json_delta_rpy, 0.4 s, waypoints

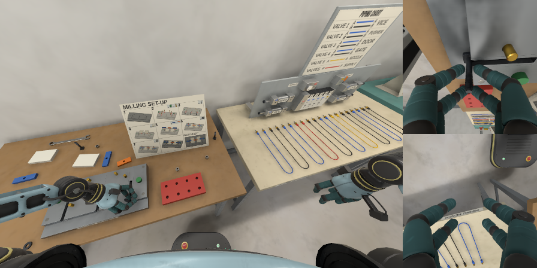R 268 -450 162, 0 0 -100, 0 100 0, 40, tips 19 -28 131, 19 28 131, -19 28 131, -19 -28 131. L 281 294 60, 8 -43 -90, 98 18 0, 12, tips 19 13 131, 19 -15 131, -19 -9 128, -19 9 128. Base. Head 0 50. Camera 128 0 668, 65 0 -76, 0 -100 0

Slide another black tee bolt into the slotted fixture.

{"right": {"position": {"x": 0.0, "y": 0.1, "z": 0.0}, "grip": 0.36, "thumb": {"thumb_x": 0.0, "thumb_y": -0.2, "thumb_z": 0.0}, "index": {"index_x": 0.0, "index_y": 0.5, "index_z": 0.1}, "middle": {"middle_x": 0.0, "middle_y": 0.4, "middle_z": 0.1}, "ring": {"ring_x": 0.0, "ring_y": -0.4, "ring_z": 0.1}}, "left": {"position": {"x": 7.1, "y": 1.8, "z": 0.2}, "grip": 0.13, "thumb": {"thumb_x": 0.0, "thumb_y": 1.5, "thumb_z": -0.1}, "index": {"index_x": 0.0, "index_y": -0.1, "index_z": -0.1}, "middle": {"middle_x": 0.0, "middle_y": -5.5, "middle_z": 2.3}, "ring": {"ring_x": 0.0, "ring_y": 5.6, "ring_z": 2.4}}}
